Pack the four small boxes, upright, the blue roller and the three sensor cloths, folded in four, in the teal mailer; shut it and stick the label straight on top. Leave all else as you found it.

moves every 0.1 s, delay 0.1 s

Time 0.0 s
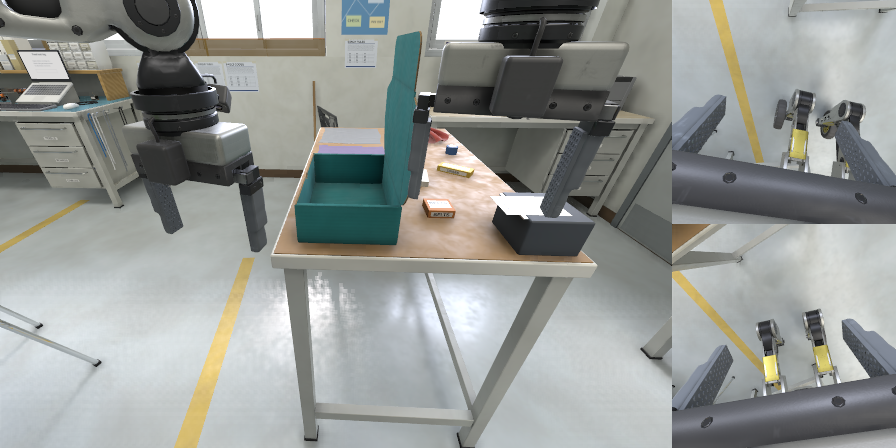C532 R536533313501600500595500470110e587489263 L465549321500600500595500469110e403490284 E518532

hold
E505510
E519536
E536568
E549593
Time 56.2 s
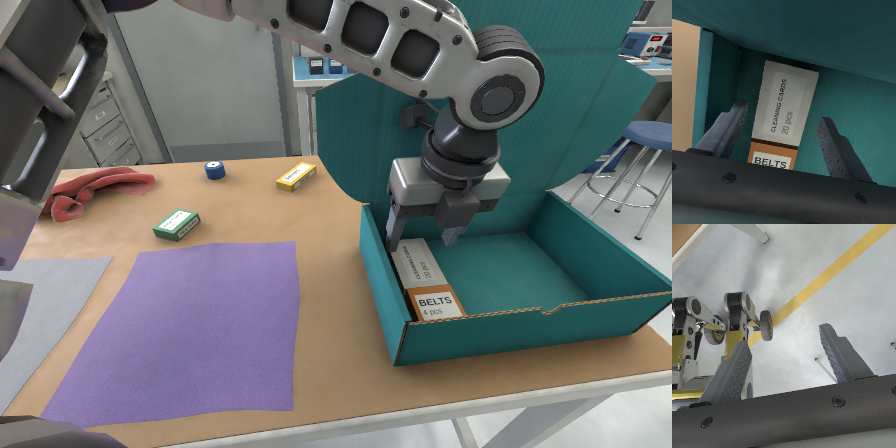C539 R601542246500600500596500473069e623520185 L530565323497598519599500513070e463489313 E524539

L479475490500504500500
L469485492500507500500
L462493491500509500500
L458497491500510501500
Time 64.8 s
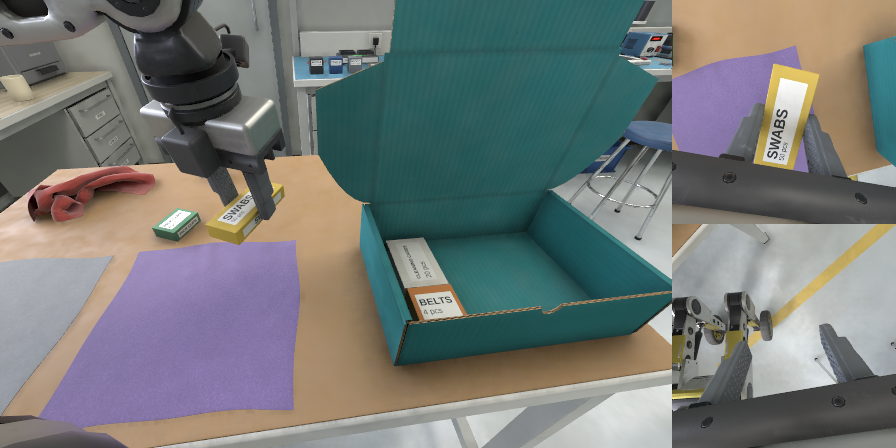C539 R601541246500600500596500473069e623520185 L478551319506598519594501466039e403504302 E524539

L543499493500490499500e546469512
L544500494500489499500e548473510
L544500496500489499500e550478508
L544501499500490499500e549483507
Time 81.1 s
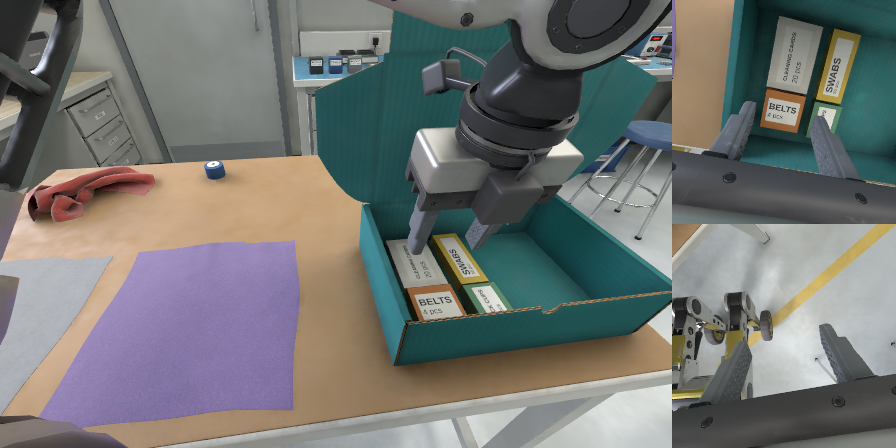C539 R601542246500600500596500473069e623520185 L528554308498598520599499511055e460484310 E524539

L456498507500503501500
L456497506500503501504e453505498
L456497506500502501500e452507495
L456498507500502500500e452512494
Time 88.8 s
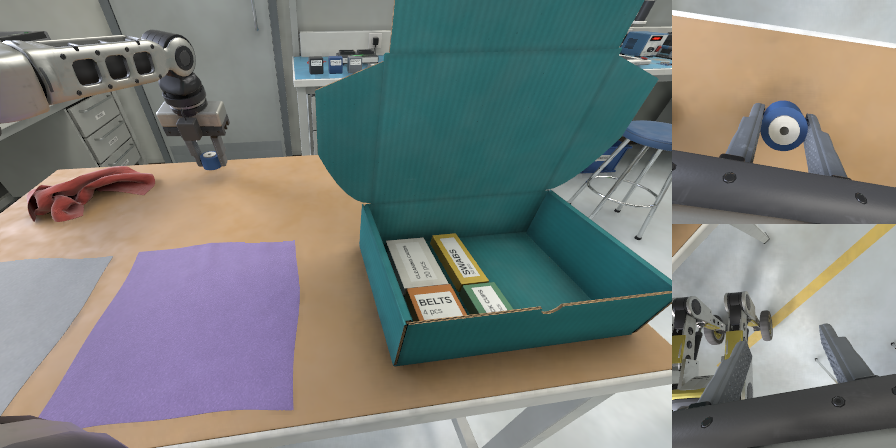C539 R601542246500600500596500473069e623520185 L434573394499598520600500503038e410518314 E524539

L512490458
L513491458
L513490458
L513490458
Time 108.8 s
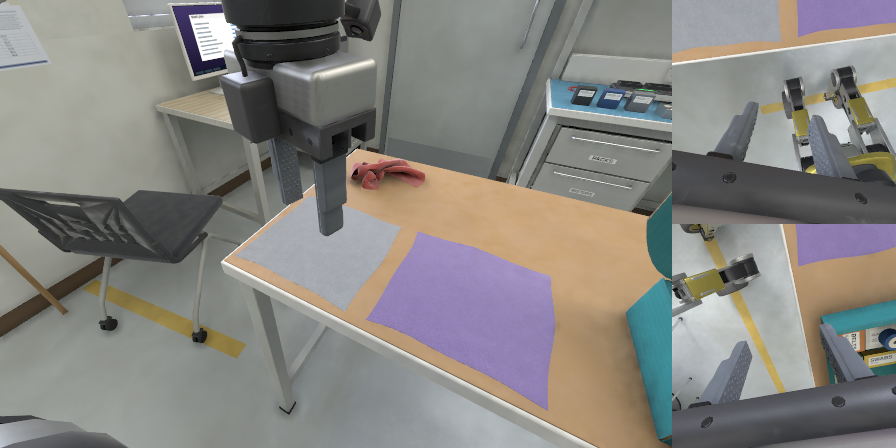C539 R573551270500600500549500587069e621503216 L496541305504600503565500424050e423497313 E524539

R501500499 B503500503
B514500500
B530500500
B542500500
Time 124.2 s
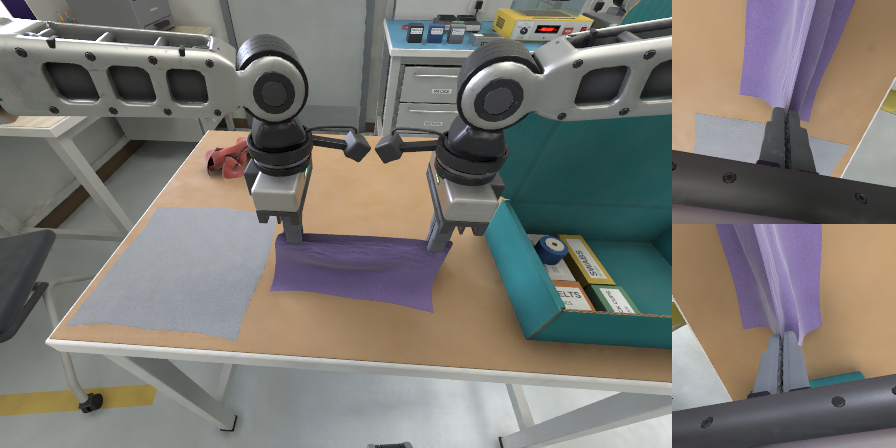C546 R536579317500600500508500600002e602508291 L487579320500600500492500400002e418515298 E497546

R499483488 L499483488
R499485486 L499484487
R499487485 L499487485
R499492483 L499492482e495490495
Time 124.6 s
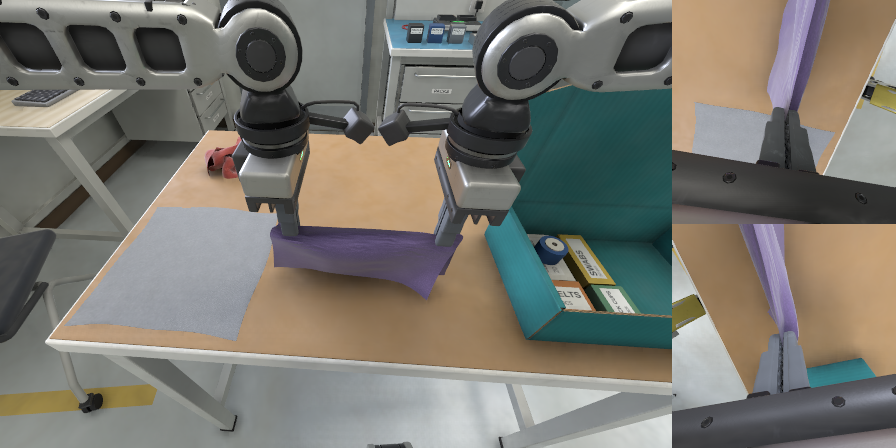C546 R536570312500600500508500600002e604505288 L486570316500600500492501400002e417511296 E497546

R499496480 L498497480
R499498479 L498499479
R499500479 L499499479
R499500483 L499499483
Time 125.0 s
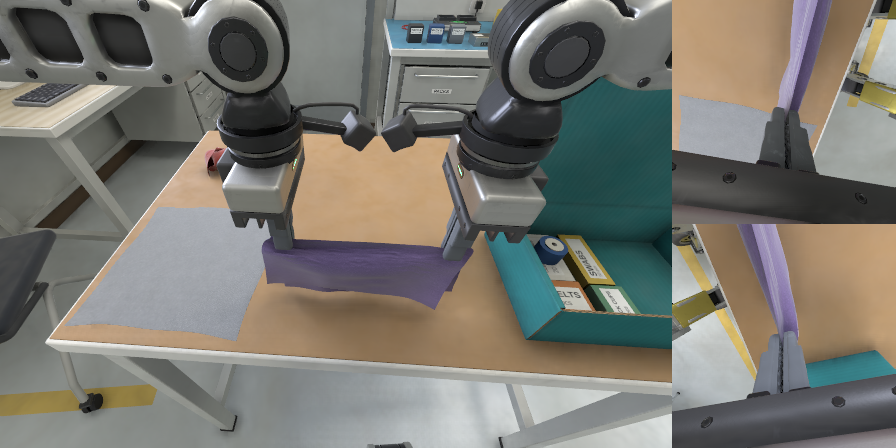C546 R536568303500600501508499600002e605504286 L486568307500600501492501400002e415508294 E497546

R499500488 L499500489
R500500494 L499500494
Re499496498
R500500500
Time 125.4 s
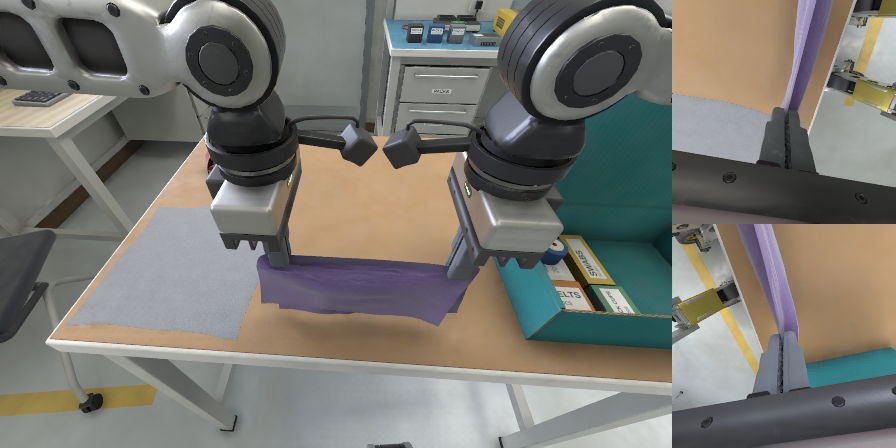C546 R535568298500600500508500600002e606503285 L485568302500600500492501400002e414508293 E497546

hold
hold
hold
hold
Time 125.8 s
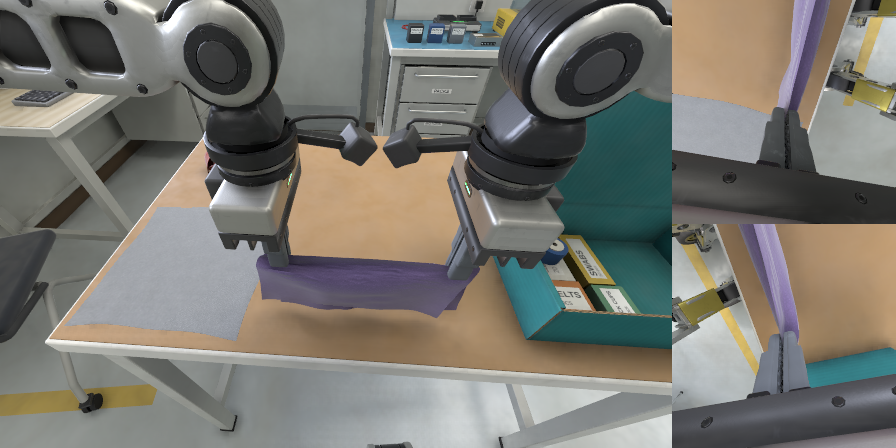C546 R535568298500600500508500600002e606502285 L485568302500600500492500400002e414508293 E497546

hold
hold
hold
hold
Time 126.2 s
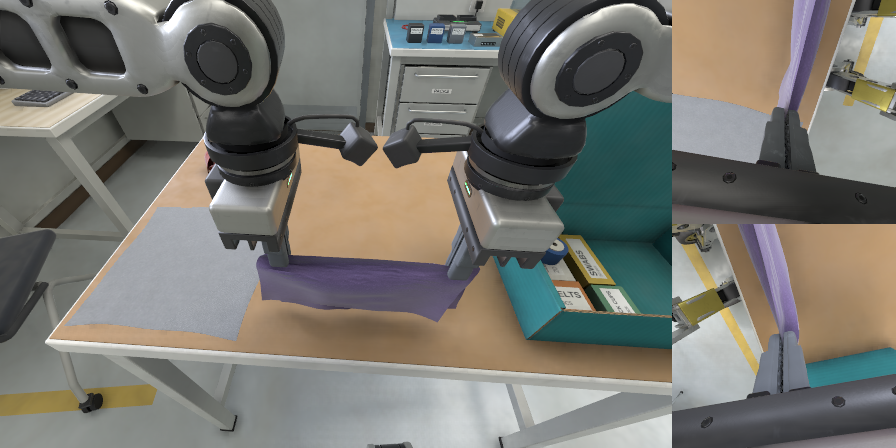C546 R535568298500600500508500600002e605502285 L485568302500600500492500400002e414508293 E497546

hold
hold
hold
hold
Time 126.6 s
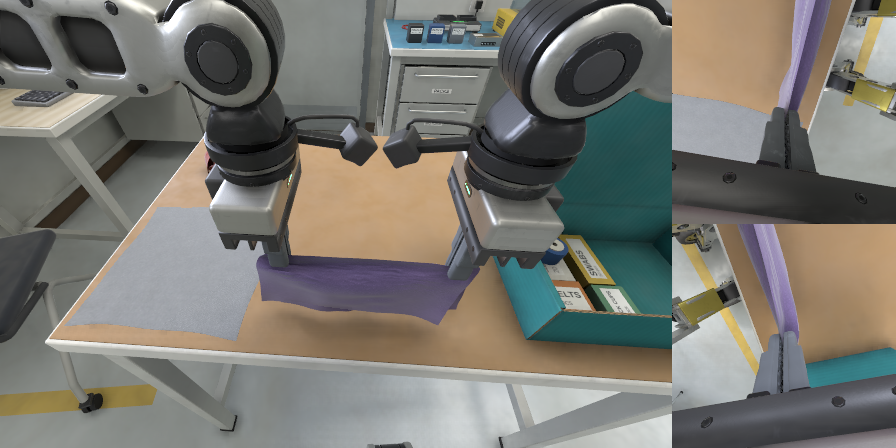C546 R535568298500600500508500600002e605502285 L485568302500600500492500400002e414508293 E497546

hold
hold
hold
R500501497 L500501497
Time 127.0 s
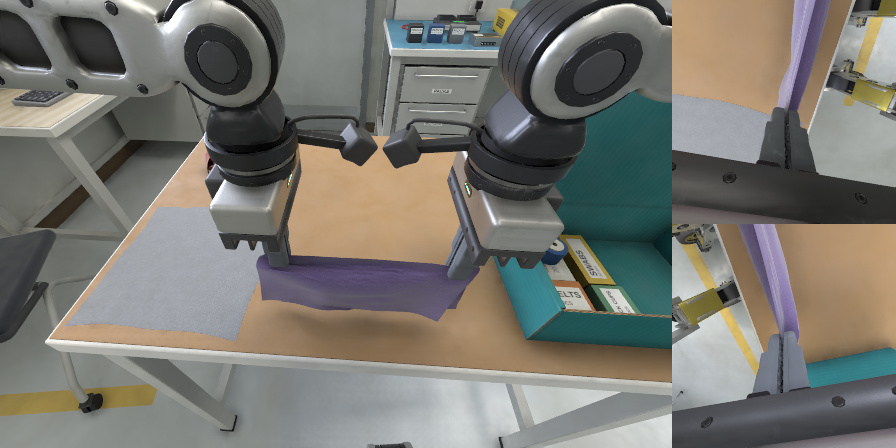C546 R535568298500600500508500600002e605502285 L485568302500600500492500400002e414508293 E497546

R500503494 L500503494
R500505493 L499505493
R500507495 L499507495
R500509502 L500509502
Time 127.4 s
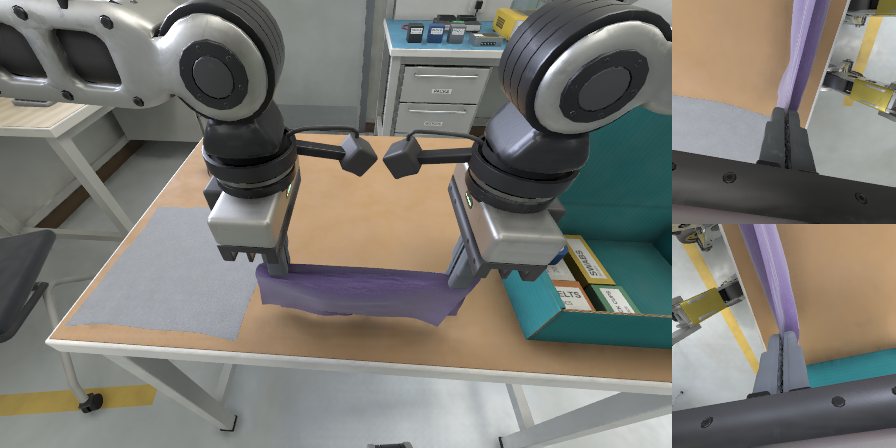C546 R535569296500600500508500600002e606502285 L485569300500600500492500400002e413508294 E497546

R500510508 L500511509
R501511512 L501511512
R501511512 L501511512
R501511513 L501511513
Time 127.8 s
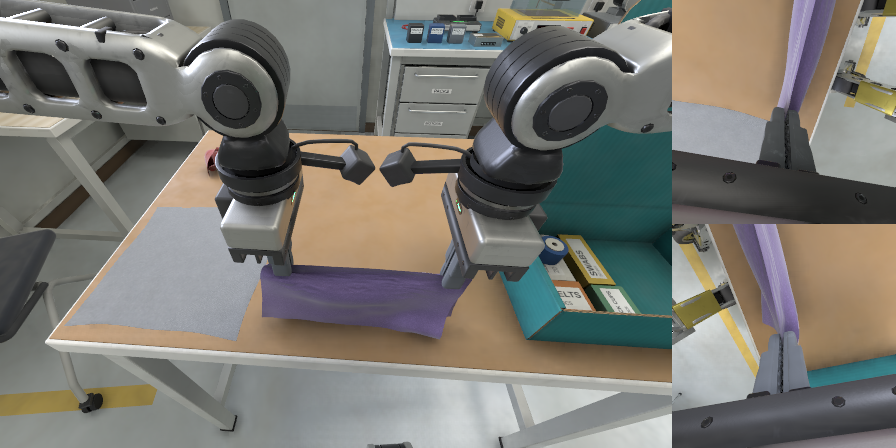C546 R535573298500600500508500600002e605505287 L485573302500600500492500400002e414511295 E497546

R501511514 L500511514
R501511515 L501511515
R501511515 L501511515
R501511515 L501511515e504504503
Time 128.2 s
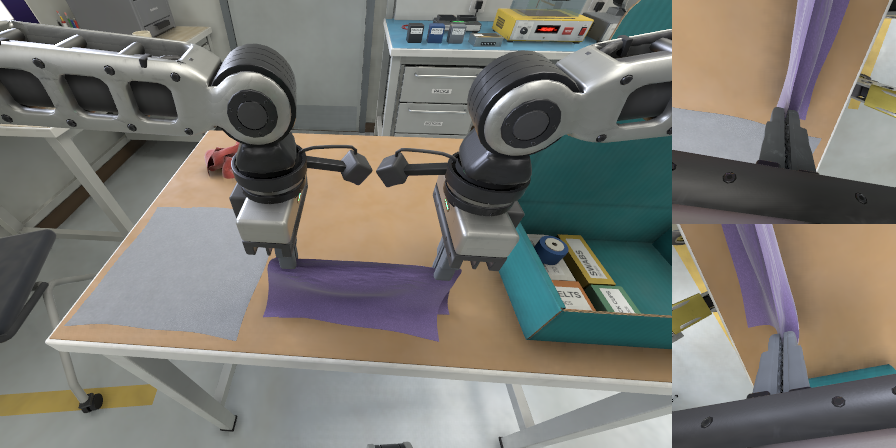C546 R536579305500600500508500600002e604508289 L486579309500600500492500400002e415514296 E497546

R501511515 L501511515e505504503
R501511515 L501511515e504506503
R501512515 L500512514e504507503
R501512515 L501512514e504507503
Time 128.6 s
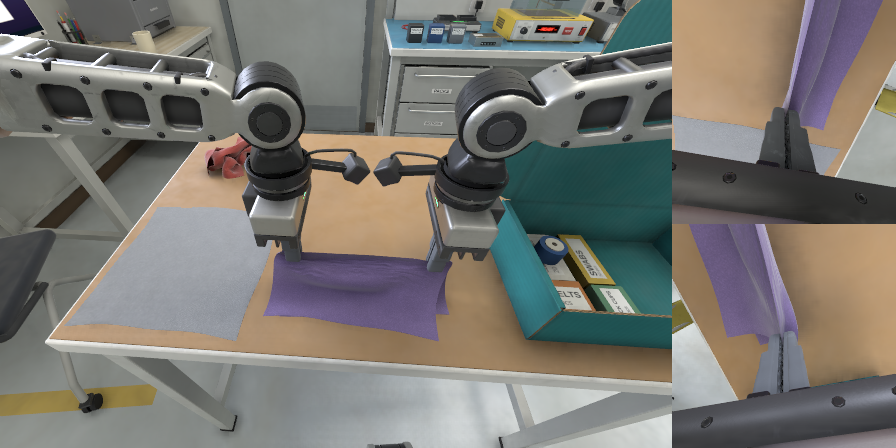C546 R536583311500600500508500600002e603510291 L486583315500600500492500400002e417517298 E497546

R502512514 L501513514e504507503
R502513514 L501513515
R501513514 L501512515
R501512513 L501511513
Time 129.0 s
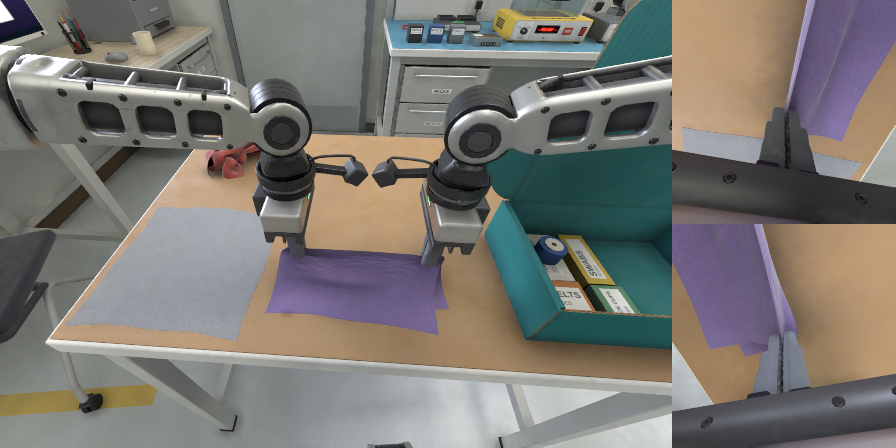C546 R537590318500600500508500600002e601513294 L487590322500600500492500400002e419520299 E497546

R501510513 L500510512
R501510512 L500510512
R501510511e495502504 L501510512
R501508509 L501508510
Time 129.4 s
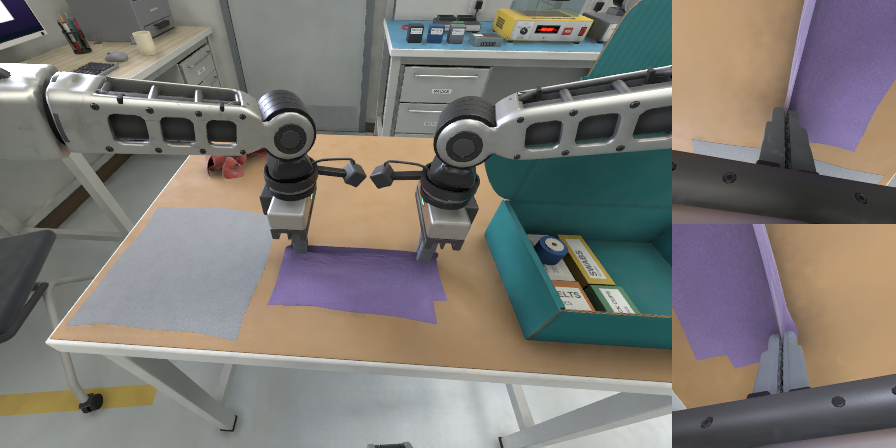C546 R537594323500600500508500600002e600516296 L487594327500600500492500400002e422524300 E497546

R500505507 L500506507
R500503504
hold
hold
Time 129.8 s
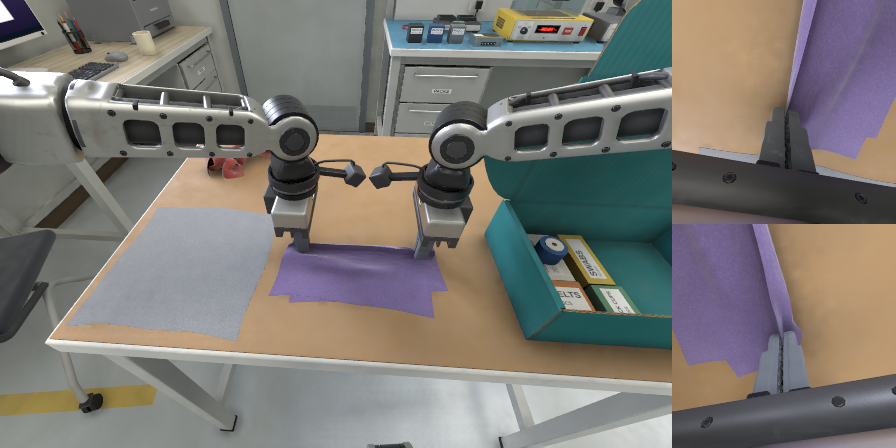C546 R537597327500600500508500600002e598517297 L487597330500600500492500400002e423525301 E497546

hold
R501500500500500500522 L500500500500500500522
hold
hold
hold
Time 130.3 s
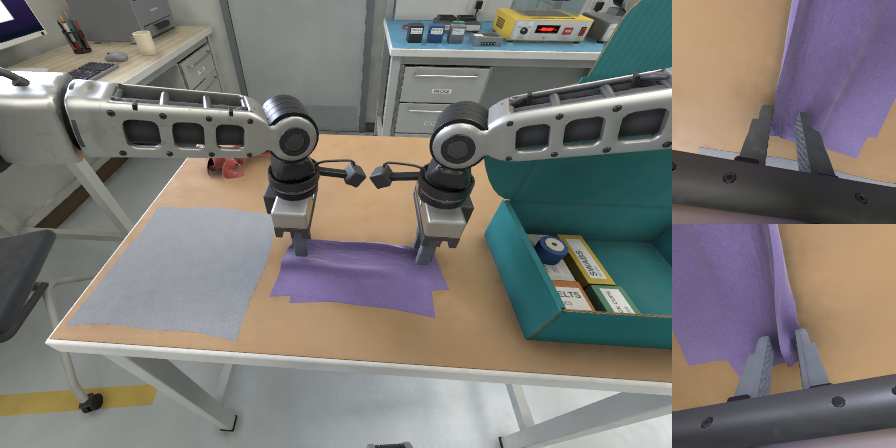C546 R537596327500600500508500600024e598517297 L487596330500600500492500400024e423525301 E497546

hold
L500500500
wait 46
R500495500 L500496501
R500490501 L500490501
R500485501 L500484501
R500481500 L499481501
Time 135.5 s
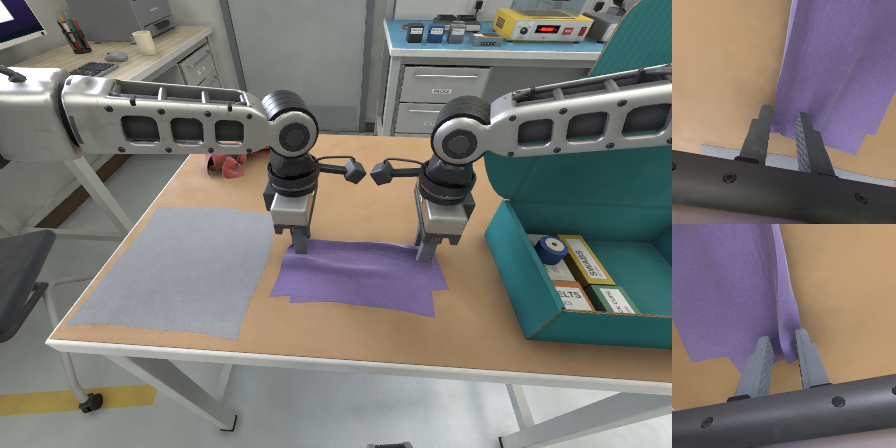C546 R537594327500600500508500600024e598516296 L487594331500600500492500400024e423524301 E497546

R502478496 L494480498
R504477490 L489479495
R506477485 L485479492e485486492
R507476483e511487487 L483479490e483485490
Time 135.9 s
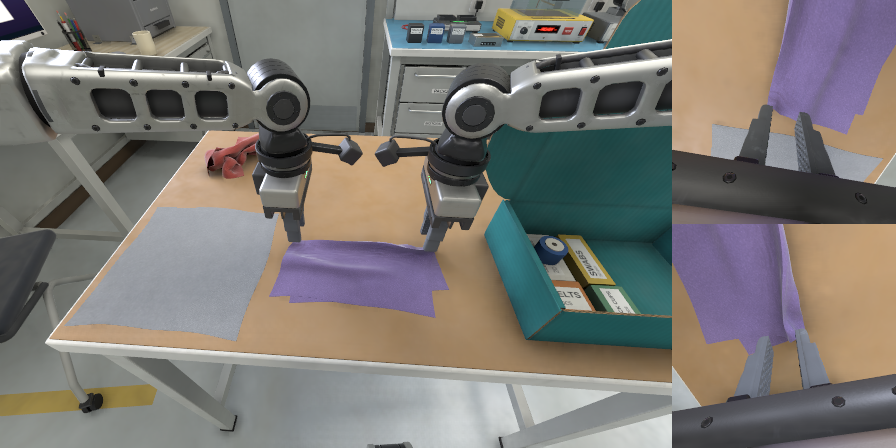C546 R538586325500600500508500600024e601513294 L485587330500600500492500400024e420520299 E497546

R507475482 L482479489
R507476483 L483480490
R506482486 L486484492
R504487490 L490489494
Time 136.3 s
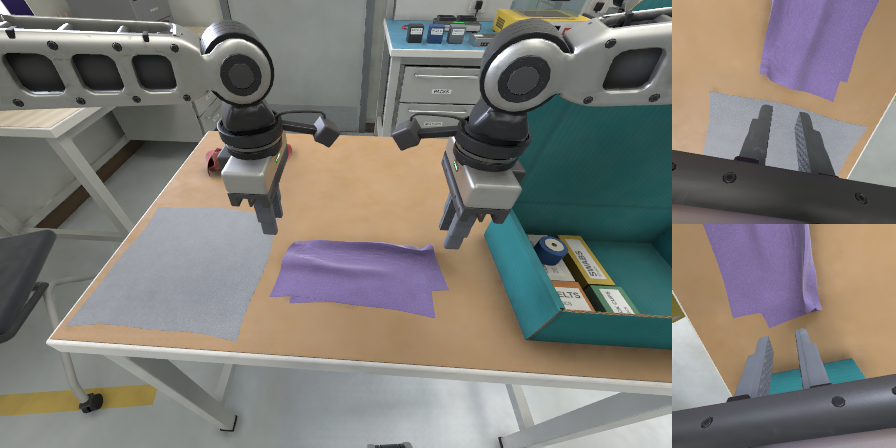C546 R541574317500600500508499600024e606508287 L477577325500600501492501400024e412515295 E497546

R502493495 L495494497
hold
hold
hold
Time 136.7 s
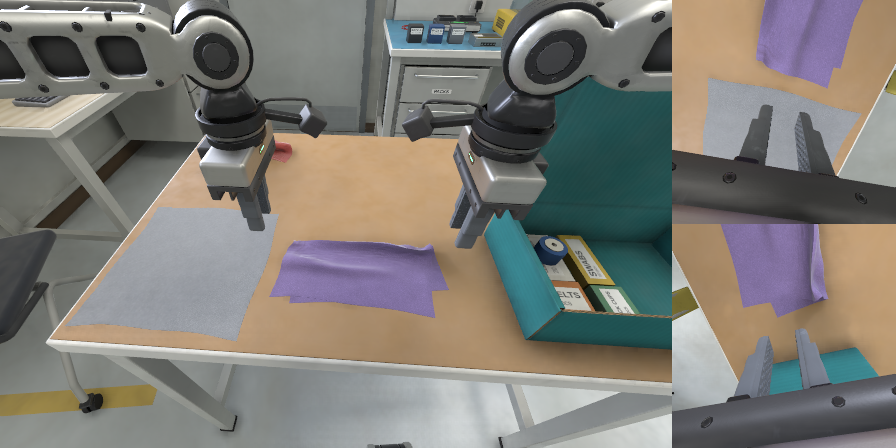C546 R542571314500600500508500600024e608507285 L474573324500600500492500400024e409514293 E497546

R498506497 L501505497
R495512494500501500503 L503511493500501500503
R492519491500502500500 L505517490500502500500
R491524489500502500503 L507521487500502500500
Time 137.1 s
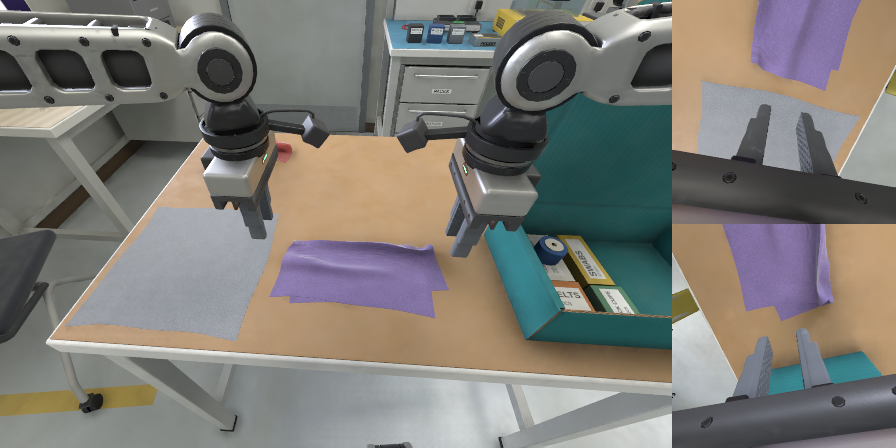C546 R541574313500600500509500600027e607508286 L475577322500600500491500400027e409515293 E497546

R490526488500502500500e494504508 L507522486500502500500
R490525488500502500500 L507523486500502500503e503507503
R490525488500502500500 L507523486500502500500e505507504
R492525489500502500500 L507522487e504509504
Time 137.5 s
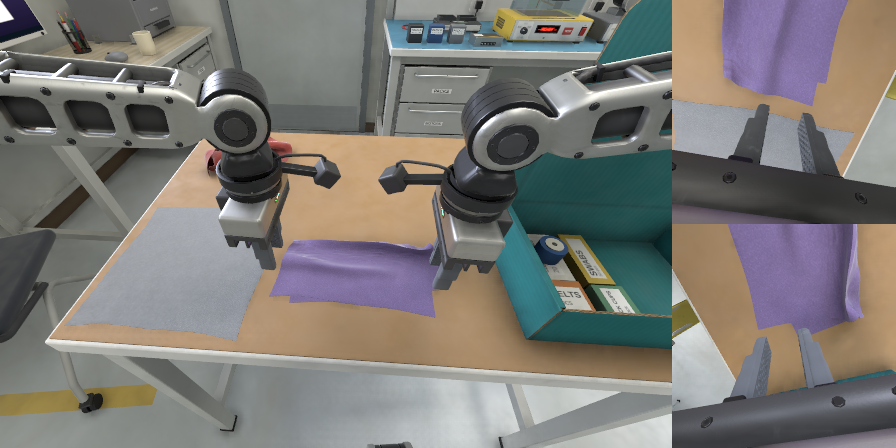C546 R537586307500600500512500599029e604510290 L478586315500600500488500401030e410518294 E497546

R495523493 L504521492e503509503
R498520497 L501520497500501500500
R500515500 L500516500
R501511501 L500511501
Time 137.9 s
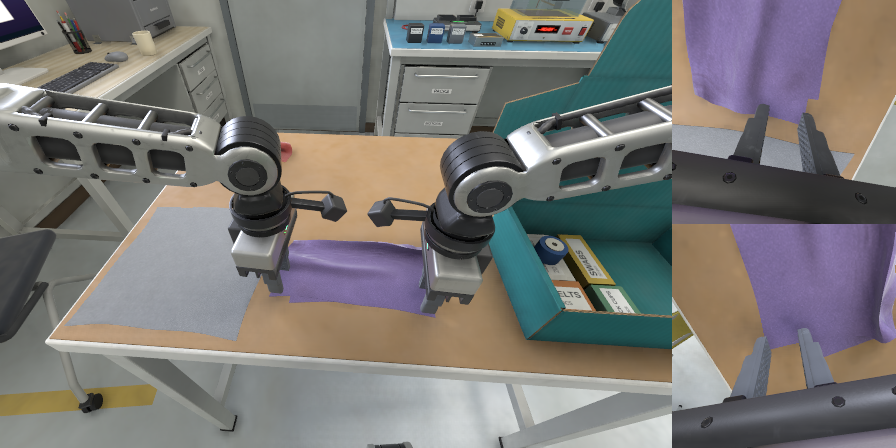C546 R535595305500600500513500599029e601514294 L480596312500600500487500401030e412522296 E497546

R500507500 L500508500
R500505500 L500505500
hold
hold
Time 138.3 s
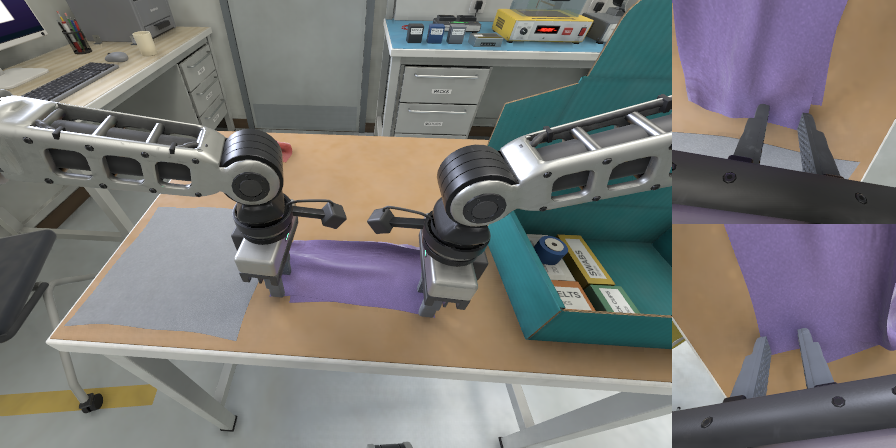C546 R535598305500600500513499599029e601516295 L480598313500600501487501401030e412524297 E497546

R500502500499500500492 L499502500499500500490
L499502500499500500490
R500502500500500500503
L500502499500500500503
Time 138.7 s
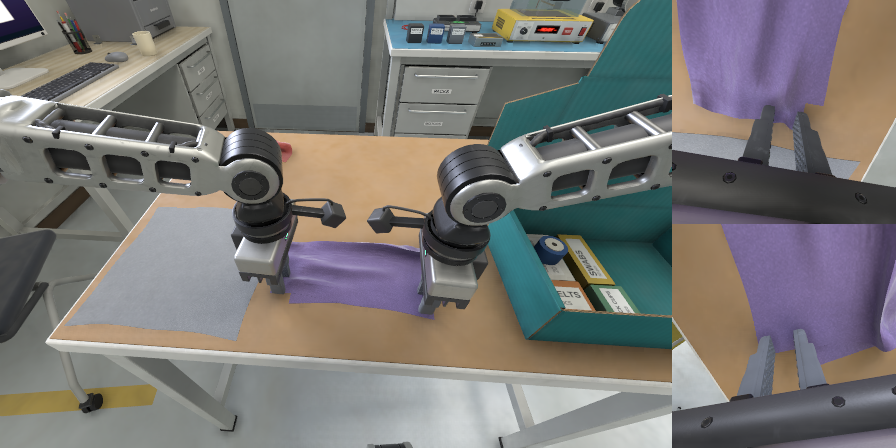C546 R535598305500600500513500599021e601516295 L480598313500600500487500401020e412524296 E497546

R501502500499500500490 L500502499500500500495
R501502500499500500490 L499502500500500500490
R500502499499500500503
L499502500500500500504
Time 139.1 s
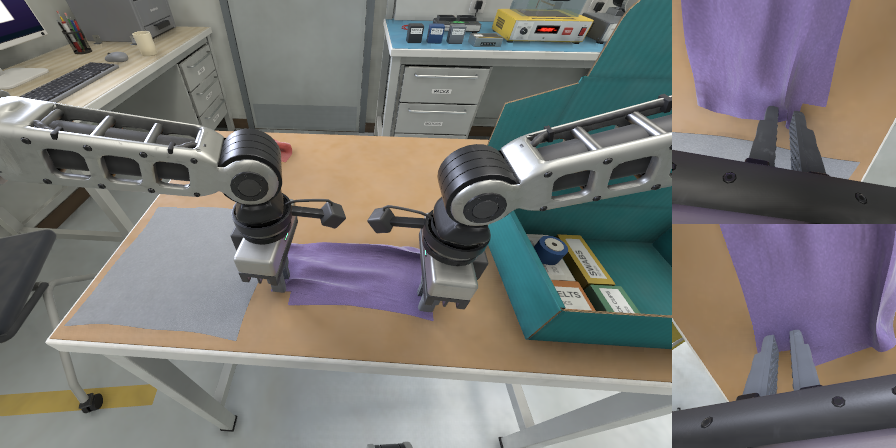C546 R535598305500600501513499599017e601516295 L480598313501600501487501401013e412524296 E497546

R500502500499500500492 L500502500499500501496
R500502500500500500492
R501502500500500500503 L499502500500500500500
hold
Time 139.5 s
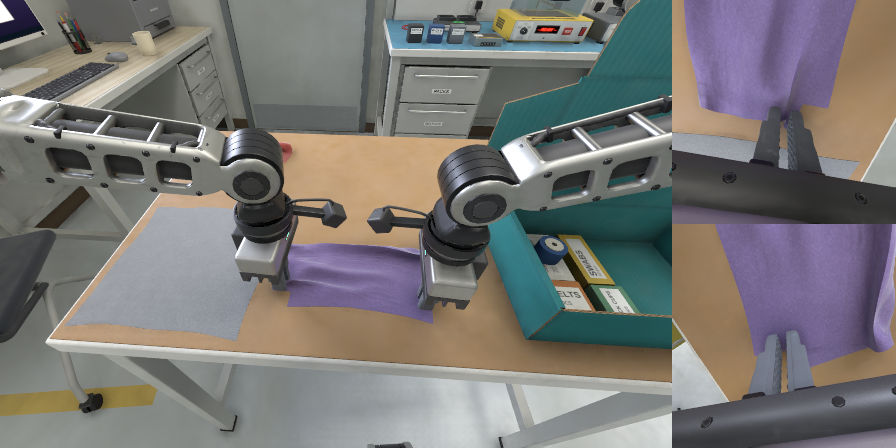C546 R535598305500600501513499599008e601516295 L480598313500600500487500401009e412524296 E497546

hold
R500502500499500500495 L500502499499500501495
R500502500499500500495 L499502499499500501495
L499502500500500500500
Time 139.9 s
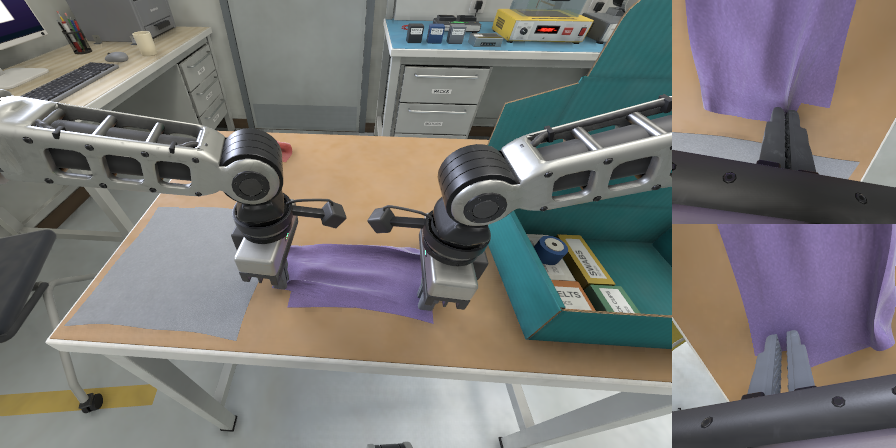C546 R535598305500600500513500599001e601516295 L480598313500600500487500401002e412524296 E497546

hold
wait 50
R501500500 L500500500
R501496500 L500496500
R500492501 L500491501
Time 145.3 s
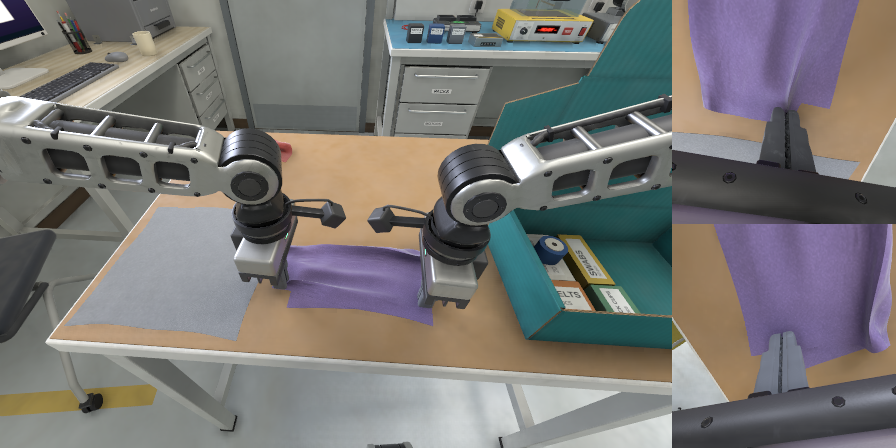C546 R535598305500600500513500599001e601516295 L480598313500600500487500401002e412524296 E497546

R500488502 L500487502
R500485504 L500484504
R500483506 L500482506
R500481508 L500481508
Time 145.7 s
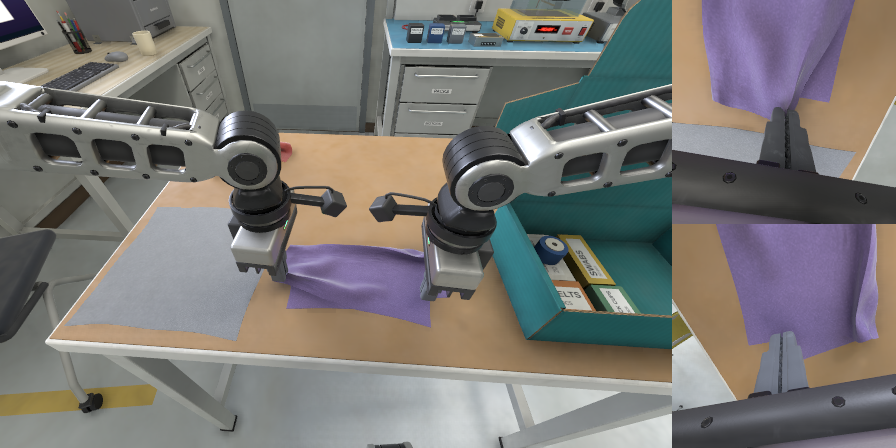C546 R535594306500600500513500599001e602514293 L480594313500600500487500401002e412522296 E497546

R501481508 L500481508
R501484507e499491497 L501484507
R501488505 L501489505
L500494503
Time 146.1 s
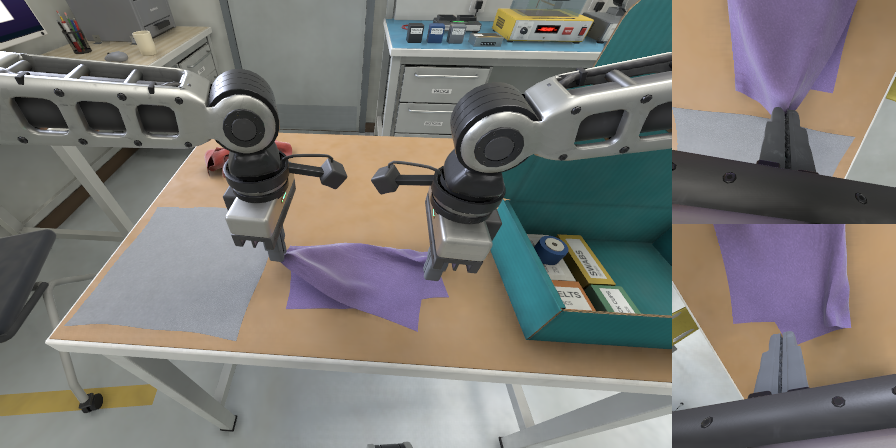C546 R535585309500600500513500599001e602510292 L480585317500600500487500401002e412519295 E497546

hold
R500500500
hold
R499500500500500500506
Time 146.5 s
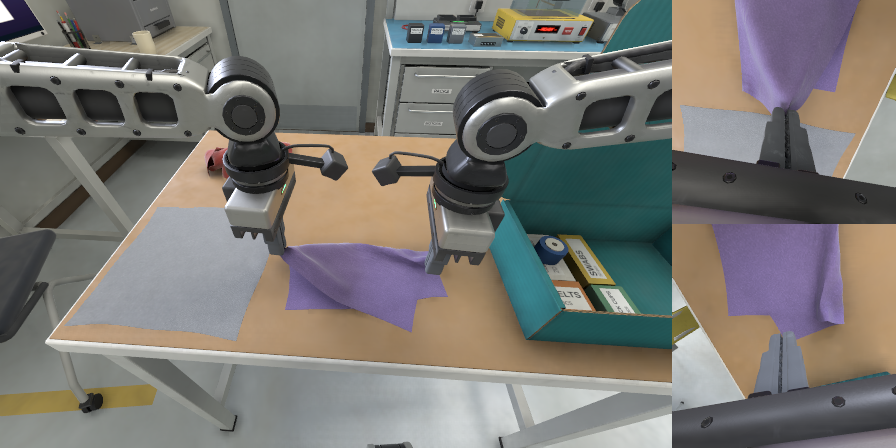C546 R535583310500600500513500599001e602509291 L480583318500600500487500401002e412518295 E497546

R498502498500501500500
R496504496500503500509
R494506493500505500500
R493508491500506500509
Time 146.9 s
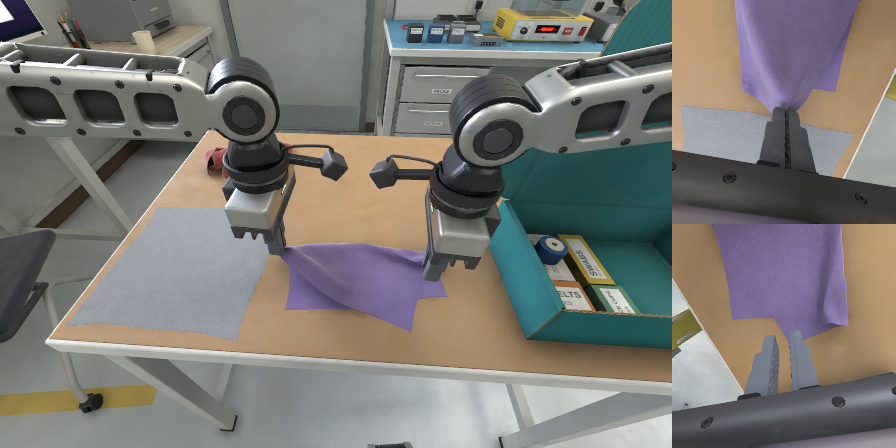C546 R534584309500600500515500599013e602510292 L480583318500600500487500401002e412518295 E497546

R493508491500506500500
R492508491500506500508
R492508490501506500500
R492508490501506500507
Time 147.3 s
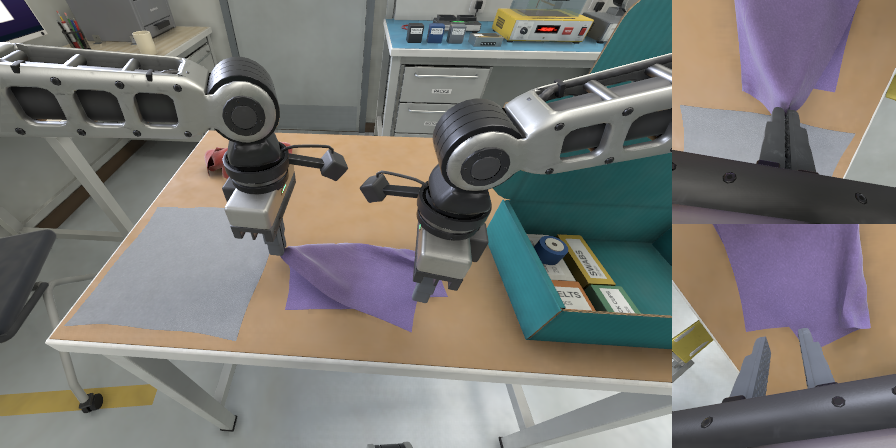C546 R531587305500600500524500597030e599510294 L480583318500600500487500401002e412518295 E497546

R493509491500506500500
R494510493500505500500
R496514496500503500500
R499517498
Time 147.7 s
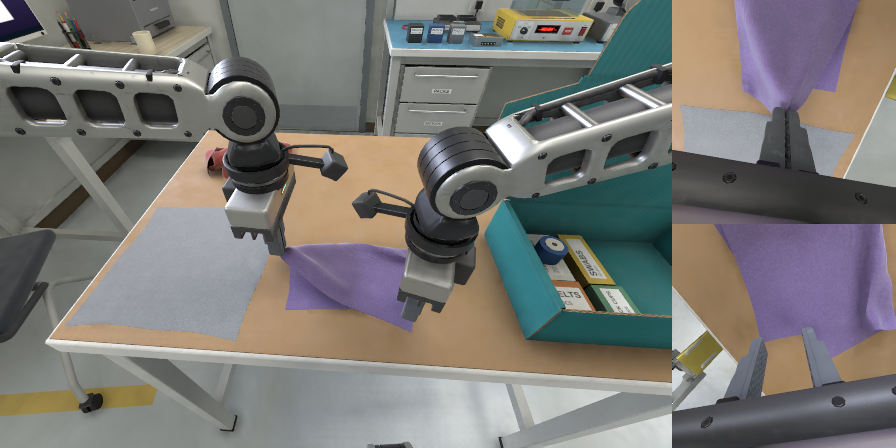C546 R527592301500600501533499594037e595511297 L480583318500600500487500401002e412518295 E497546

R500515500e495505504
R500510500
R500506501
R500504501
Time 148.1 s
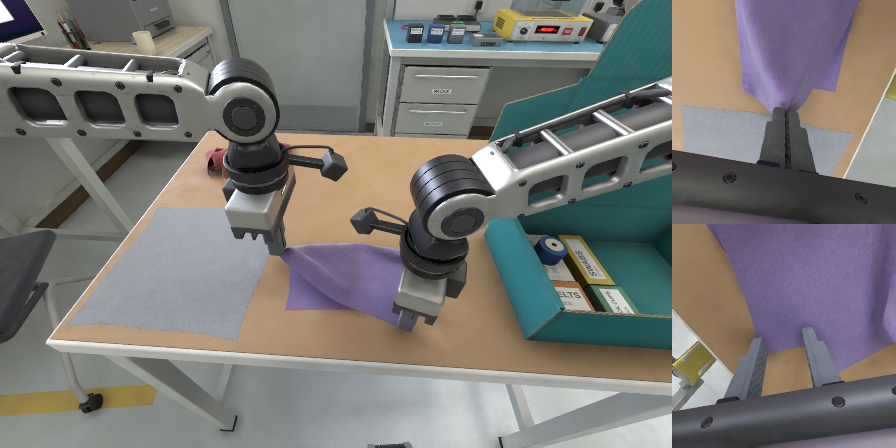C546 R527598301500600501534499594037e594514299 L480583318500600500487500401002e412518295 E497546

R500503500
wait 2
R500503500500500499500
R501503500501500499500
hold
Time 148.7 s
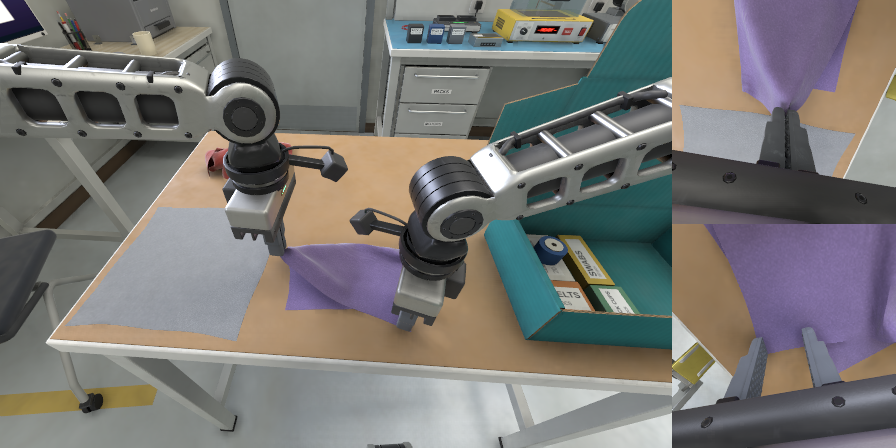C546 R527598301501600502534498594037e593514299 L480583318500600500487500401002e412518295 E497546

hold
R501503500500500500490
R501503500501500499490
R501503500500500499490
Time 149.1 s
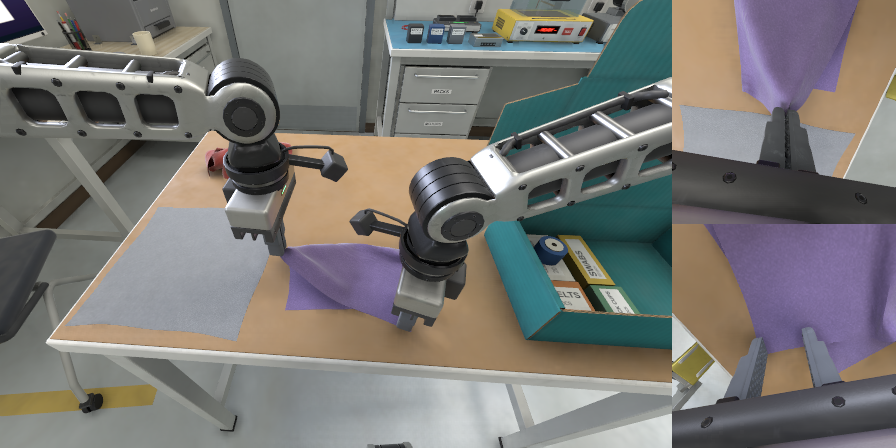C546 R527598301500600502534498594037e593514299 L480583318500600500487500401002e412518295 E497546

R501503501500500500504
R501503501500500500496
R500503500500500499490
R500503500501500499492
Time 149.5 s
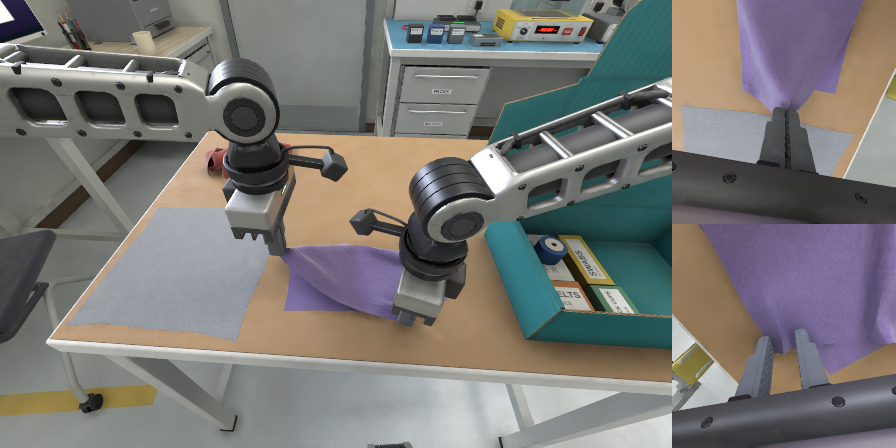C546 R527598301501600502534497594021e593514299 L480583318500600500487500401002e412518296 E497546

hold
R501503500500500500495
hold
R501503500500500499495
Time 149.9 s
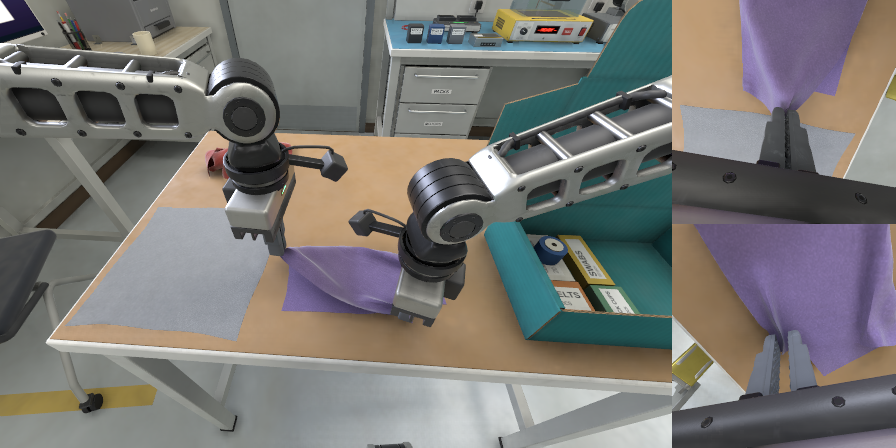C546 R527598301501600503534497594011e593514300 L480583318500600500487500401002e412518295 E497546

R501503500501500499495
hold
hold
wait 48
R502500501499499500500
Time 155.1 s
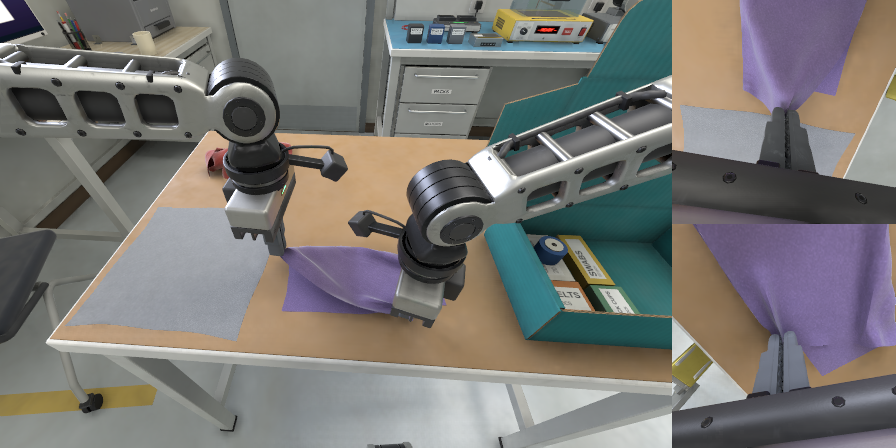C546 R527598301501600504534496594003e592514300 L480583318500600500487500401002e412518295 E497546

R503496502498498500500
R503490504498497501500
R504486505499496501500
R505485506499495500500 L501499500
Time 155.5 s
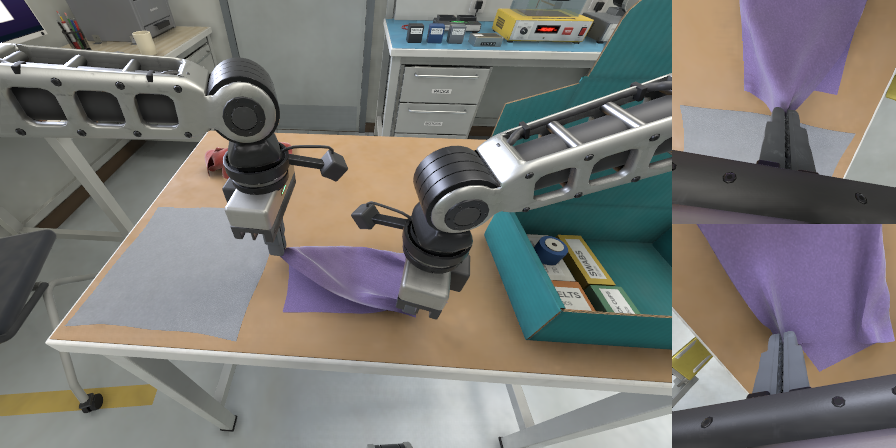C546 R528595302500600502530498595002e594513298 L480583318500600500487500401002e412518295 E497546

R505484508498495500500 L501497500
R505482510498495500500 L501493501500499500500
R507479513499494500500 L501489503500498500500
R507478515500493500500 L501487504500498500500
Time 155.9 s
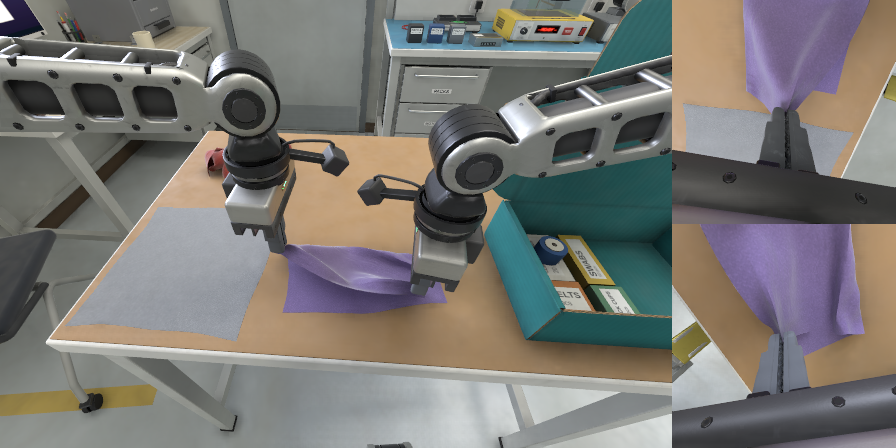C546 R531587306500600500523500597002e598511295 L480581318500600500488500401002e412517295 E497546

R507479515500494500500e506491492 L502486503500498500500e503490499
R507478515500494500500e506491492 L502486503500498500500
R508478514500494500500e505493493 L502487503500498500500
R507478514500494500500 L502487504500498500500
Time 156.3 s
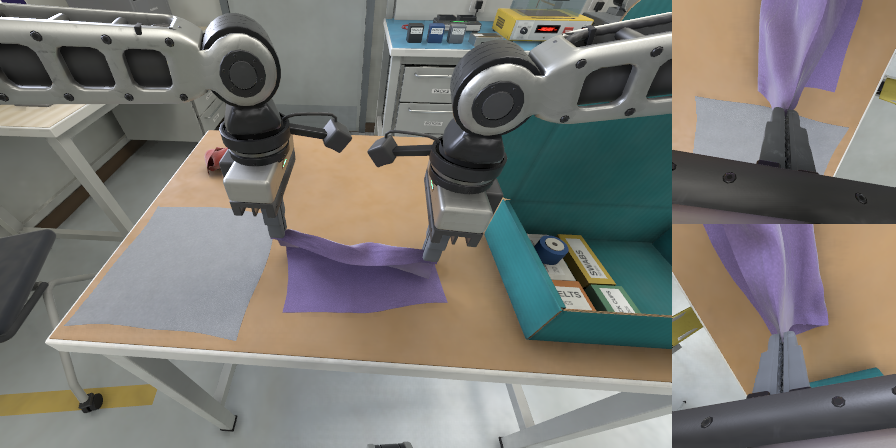C546 R534578312500600500514500599002e601507292 L481575319500600500491500400002e413513295 E497546

R506478513500494500500 L501485503500498500500
R505477506 L502480500
R504474499501499500500 L503476497500499500500
R504473496 L503474496
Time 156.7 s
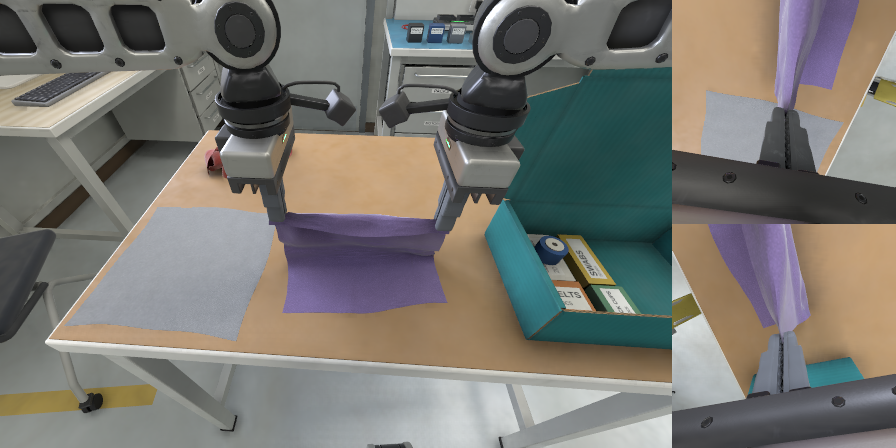C546 R536568317500600499507501600002e602505289 L482568320500600500493500400002e414510294 E497546

R504474496 L502473496
R503474495e501488492 L502474495
R502475493e501487491 L503475493
R501479487 L501478487
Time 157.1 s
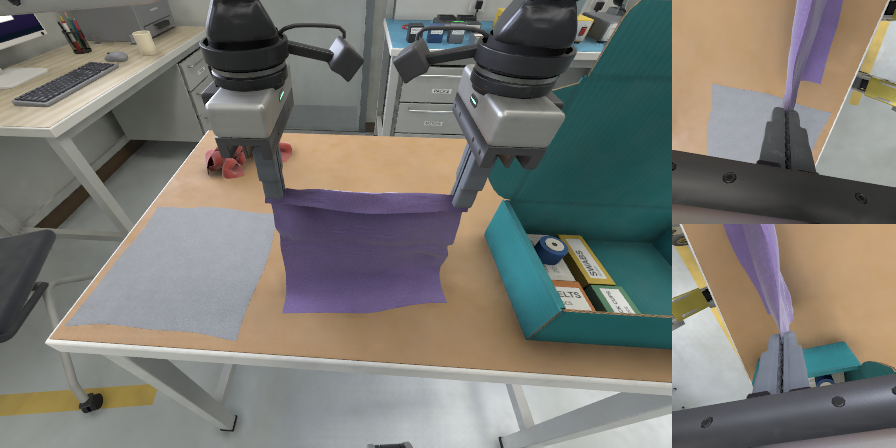C546 R538555314500600501506499600002e604500285 L483555318500600500494500400002e415505293 E497546

R500482482 L499482481e497487492
R499483479 L498484479
R498483478 L498483479
R499483478 L499483478
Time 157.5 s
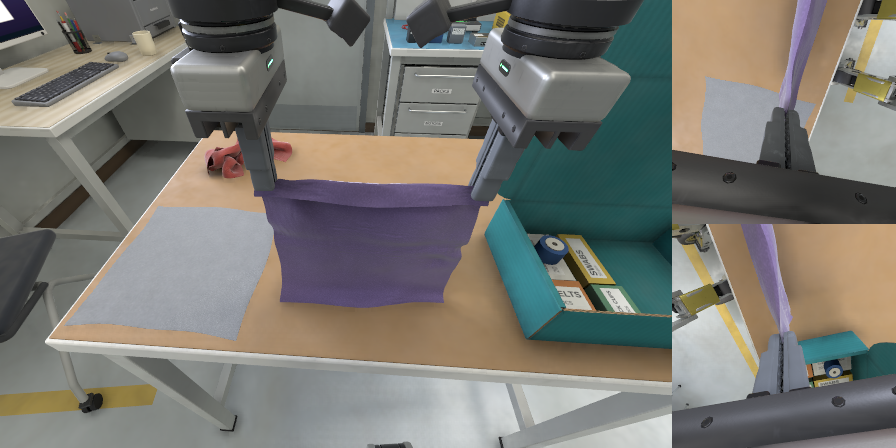C546 R538547308500600501507499600002e605496281 L483547311500600501494501400002e414500290 E497546

R499484479 L499484479
R499487483 L499487483
R499491489 L499491488
R499496494 L499496494
